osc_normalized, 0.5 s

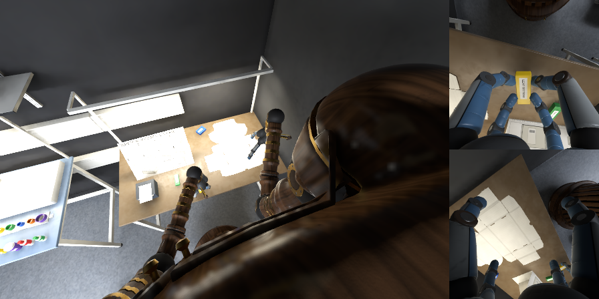R 408 -541 258, 0 0 -100, 0 100 0, 195, tips 0 -110 179, 109 0 179, 0 109 179, -109 0 179. L 493 -98 57, 12 -1 -99, -69 71 -9, 43, tips 0 31 177, 33 -2 178, 2 -32 178, -29 2 177. Base. Head -34 58. Camera 92 -41 1122, 44 -29 -85, -55 -83 0

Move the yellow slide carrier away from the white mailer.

[0.000, -0.002, -0.001, 0.000, 0.000, 0.000, -1.00, 0.000, 0.000, 0.000, 0.000, 0.000, 0.000, 0.000, 0.000, 0.000, 0.000, 0.000, 0.000, 0.170, 0.646, -0.024, -0.006, 0.004, -0.199, 0.71, 0.000, 0.000, 0.000, 0.000, 0.015, 0.001, -0.006, 0.000, 0.001, 0.000, -0.008, 0.006, 0.000, 0.000, 0.000, 0.000, 0.000]
